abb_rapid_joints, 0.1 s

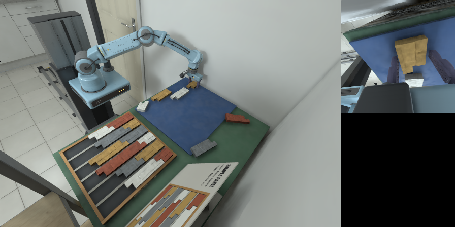R joints -64 66 -39 55 14 82 -84, 510 510 30, 0 0 -100, 100 1 0, 60. Torso joints 497. Camera 1012 -289 700, -43 52 -74, 72 69 7
MoveAbsJ [-63.9,66.0,-39.3,55.4,14.4,82.4,-84.4], vmax, fine, tool0;
g_MoveTo 59.9;
Set_torso [497.5];

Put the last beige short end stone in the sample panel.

g_MoveTo 42.9;
